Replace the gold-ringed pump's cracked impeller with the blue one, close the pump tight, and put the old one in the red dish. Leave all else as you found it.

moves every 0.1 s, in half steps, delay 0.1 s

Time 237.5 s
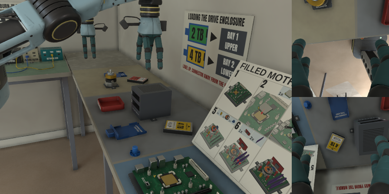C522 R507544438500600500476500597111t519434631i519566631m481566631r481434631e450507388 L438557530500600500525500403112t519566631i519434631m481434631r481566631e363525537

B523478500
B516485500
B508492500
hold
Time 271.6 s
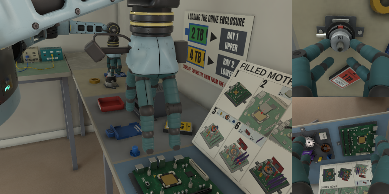C522 R504543335500600500476500597111t519434631i519566631m481566631r481434631e444511292 L461588557500600500461500592029t518522631i519477631m481481630r481519630e390528530

Lt500488496m500513495
L498488498t500487496i500521492m500510496r500490496
L498470498i500521493m500504499r500496499
L498454494
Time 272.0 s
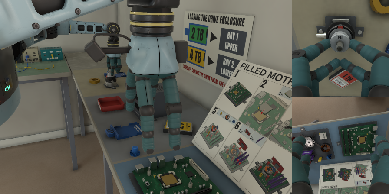C522 R504543335500600500476500597111t519434631i519566631m481566631r481434631e444511292 L461587557500600500461500592027t518521630i519478631m481493626r481506625e390528530

L497446484
L495454462
L493470431
L488494405
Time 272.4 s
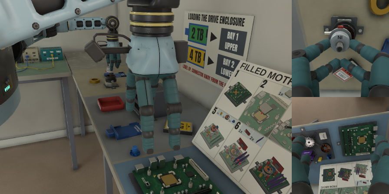C522 R504543335500600500476500597111t519434631i519566631m481566631r481434631e444511292 L461579553500600500461500592027t518521630i519478631m481493626r481507626e388527530

L487516389
L488542387
L487566391
L490582413
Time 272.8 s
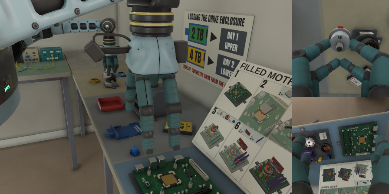C522 R503543335500600500476500597111t519434631i519566631m481566631r481434631e444511292 L460582534500600501461499592027t518521630i519478631m481493626r481507626e383529530

L492586443e502504498
L494578472e506504500
L497560488
L496538496
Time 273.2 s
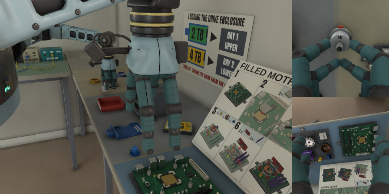C522 R504543335500600500476500597111t519434631i519566631m481566631r481434631e444511292 L459595525500600501461499592027t518521630i519478631m481493626r481507626e383530530

hold
L498506500
hold
hold
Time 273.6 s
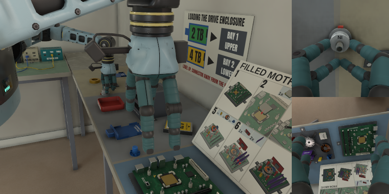C522 R504543335500600500476500597111t519434631i519566631m481566631r481434631e444511292 L459600525500600500461500592027t518521630i519478631m481493626r481507626e383531530

hold
Lt500494499i500511497m500502500r500499500
Lt500499500i500499500m500499500r500499500
Lt500502500i500498500m500498500r500502500
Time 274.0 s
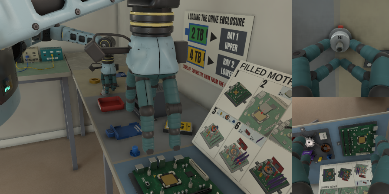C522 R504543335500600500476500597111t519434631i519566631m481566631r481434631e444511292 L459600525500600500461500592028t518521631i519477631m481493626r481507626e383531530

L498494500t500504500i500496500m500496500r500504500
L498472500t500508500i500494500m500487502r500513502
L498452498t500508500i500494499m500484503r500516503
L498456498t500503501i500498500m500485504r500515504
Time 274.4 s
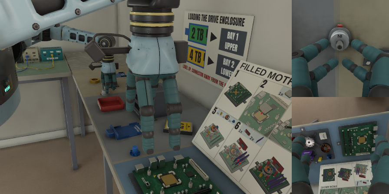C522 R504543335500600500476500597111t519434631i519566631m481566631r481434631e444511292 L459598525500600500461500592038t518527631i519472631m481486627r481513627e383531530

Lm500489503r500511503
Lt500499500r500507502
Lm500496501
hold
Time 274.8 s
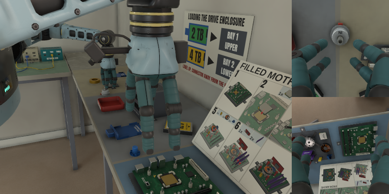C522 R503543335500600500476500597111t519434631i519566631m481566631r481434631e444511292 L459593525500600500461500592041t518529631i519471631m481474631r481526630e382530530

hold
L499468516t500495500i500505500m500505500r500496500
L502438536t500490500
L505426571t500495500i500505500m500505500r500496500
L507436599t500495500i500505500m500505500r500496500
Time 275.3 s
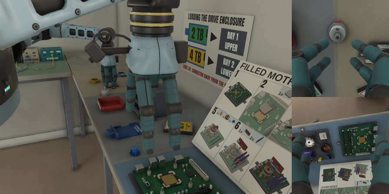C522 R504543335500600500476500597111t519434631i519566631m481566631r481434631e444511292 L459591526500600500461500592037t518526631i519473631m481474631r481526631e382530530

L508460617i500505500m500504500r500496500
L508480621t501500500i500502500m500501500r500499500
L507496605t500496499i500506498m500506498r500495499
L505504580t500499500i500502500m500501500r500498500e534486496
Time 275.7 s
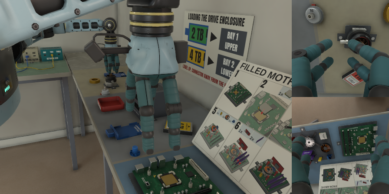C522 R504543335500600500476500597111t519434631i519566631m481566631r481434631e444511292 L460581546500600499461501592025t518520631i519479631m481479631r481521631e386528530

L503524548t500496499i500507498m500507498r500494498
L501540522t500492498i500513496m500513496r500487496
L498546506t500501501i500499501m500499501r500500501
L498538500t500503501
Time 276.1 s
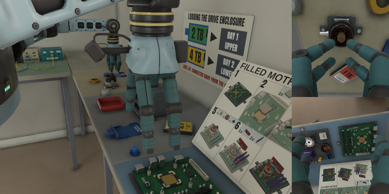C522 R504543335500600500476500597111t519434631i519566631m481566631r481434631e444511292 L461584556500600499461501592014t519516630i519486629m481486629r481516629e390527529

L498522500
Lr500504501
Li500498500
hold
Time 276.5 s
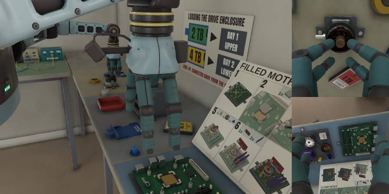C522 R504543335500600500476500597111t519434631i519566631m481566631r481434631e444511292 L461589557500600500461500592020t519518631i519482631m481482631r481518631e390528530

hold
Lt500496500i500505500m500505500r500495500
hold
Lt500496500m500505500
Lt500496500i500505500m500505500r500495500
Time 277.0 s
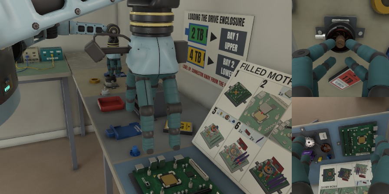C522 R504543335500600500476500597111t519434631i519566631m481566631r481434631e444511292 L461589557500600500461500592015t519516631i519485631m481485631r481515631e390528530

Lt500501500i500500499m500505500r500495500
Lt500498499i500504499m500503499r500498499
Lt500494498i500511496m500509496r500492497
Lt500488496i500518493m500515493r500486493
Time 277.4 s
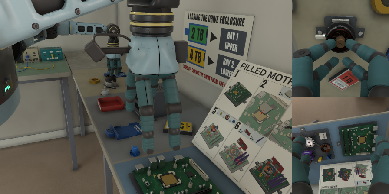C522 R504543335500600500476500597111t519434631i519566631m481566631r481434631e444511292 L461589557500600500461500592014t519515631i519485631m481490631r481511631e390528530

L498488498t500487495i500519491m500516492r500484492
L498468498t500487494i500520491
L499442486t500487495
L503418460
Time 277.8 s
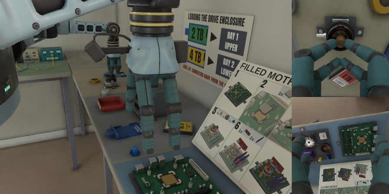C522 R504543335500600500476500597111t519434631i519566631m481566631r481434631e444511292 L461587557500600500461500592010t519513630i519487631m481495628r481506628e390528530

L507414430t500488495
L511426400
L512450383
L512474375
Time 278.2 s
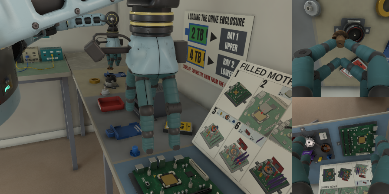C522 R503543335500600500476500597111t519434631i519566631m481566631r481434631e444511292 L463573544500600501461500592010t519513630i519487631m481495628r481506628e388525530

L511490372e510486497
L513498373e518484495
L513498371e524482494
L513500371e537480490
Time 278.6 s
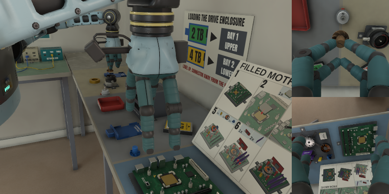C522 R504543335500600500476500597111t519434631i519566631m481566631r481434631e444511292 L466571523500600501461499592010t519513630i519487631m481495628r481506628e389523529

L513500371e541478489
L513500371e547476485
L510500378e551474481
L509500392
